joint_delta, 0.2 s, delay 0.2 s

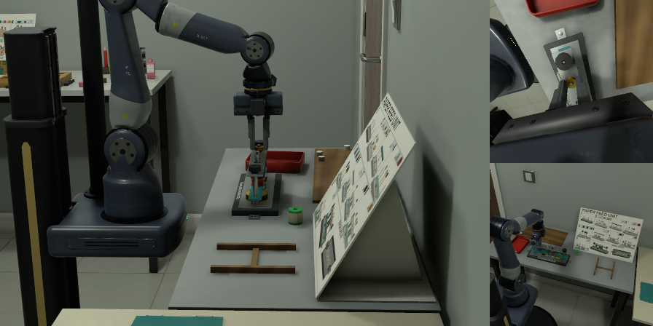R joints 7 5 103 0 72 83, 371 -37 107, 0 0 -100, 100 0 0, 20. Torso joints 340. Base. Camera 464 -1880 570, -7 96 -27, 100 6 -2

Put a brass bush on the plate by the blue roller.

R500505509500485500481 B500500500
